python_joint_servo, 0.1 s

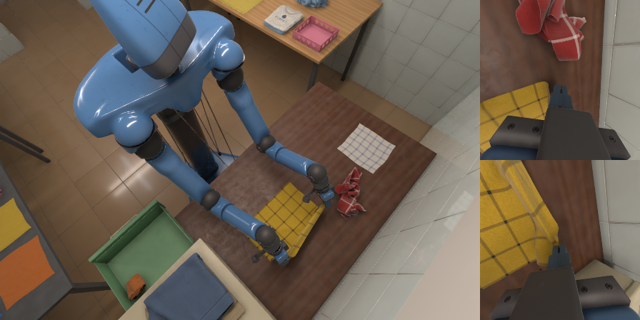R joints -9 35 83 -4 -90 -74, 714 -130 100, 47 0 -88, 87 -14 47, 2. L joints -3 31 91 -1 -93 72, 693 191 101, 47 0 -88, 83 -34 44, 2. Torso joints 572. Base. Camera 686 -232 1232, -35 24 -90, 70 71 -8
right.servo_j([-0.161, 0.610, 1.452, -0.075, -1.577, -1.294])
right.gripper.move(0.002)
left.servo_j([-0.048, 0.539, 1.582, -0.022, -1.630, 1.263])
left.gripper.move(0.002)
torso.move(0.572)
base.move(0.000, 0.000, 0.000)

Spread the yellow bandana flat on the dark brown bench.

right.servo_j([-0.159, 0.616, 1.434, -0.078, -1.566, -1.287])
right.gripper.move(0.000)
left.servo_j([-0.048, 0.546, 1.561, -0.018, -1.616, 1.255])
left.gripper.move(0.000)
